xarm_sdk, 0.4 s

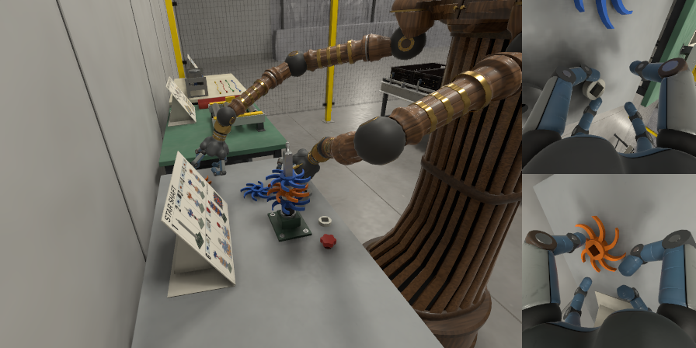R 922 -369 67, 42 -6 -90, -53 79 -30, 82, tips 0 -68 179, 34 0 132, 0 34 132, -68 0 179. L 545 -278 42, 32 -66 -69, 85 -12 51, 81, tips 0 62 179, 39 3 180, -3 -38 180, -62 0 179. Base. Camera 882 818 669, -16 -87 -48, -98 21 -6
right.set_servo_cartesian([922.1, -369.4, 66.8, -161.4, 17.6, -140.7])
right.set_gripper_position(358)
right.move_thumb(0.0, -67.6, 178.9)
right.move_index(33.8, -0.3, 132.5)
right.move_middle(-0.2, 34.2, 132.2)
right.move_ring(-67.8, 0.1, 178.8)
left.set_servo_cartesian([545.1, -278.0, 42.4, 143.4, 31.2, 60.6])
left.set_gripper_position(352)
left.move_thumb(0.0, 62.4, 179.3)
left.move_index(38.8, 2.9, 179.9)
left.move_middle(-3.5, -38.1, 179.9)
left.move_ring(-62.2, -0.3, 179.0)
base.move(0.0, 0.0, 0.0)

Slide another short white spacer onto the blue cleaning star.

right.set_servo_cartesian([922.1, -369.3, 66.9, -161.4, 17.6, -140.7])
right.set_gripper_position(359)
right.move_thumb(0.0, -67.5, 178.9)
right.move_index(33.9, -0.3, 132.4)
right.move_middle(-0.2, 34.0, 132.7)
right.move_ring(-68.0, -0.3, 178.7)
left.set_servo_cartesian([547.2, -270.8, 82.8, 143.5, 31.2, 62.2])
left.set_gripper_position(288)
left.move_thumb(0.0, 62.6, 179.3)
left.move_index(24.4, -7.9, 174.0)
left.move_middle(7.5, -25.0, 174.8)
left.move_ring(-61.9, -0.3, 178.9)
base.move(0.1, -0.1, 0.0)
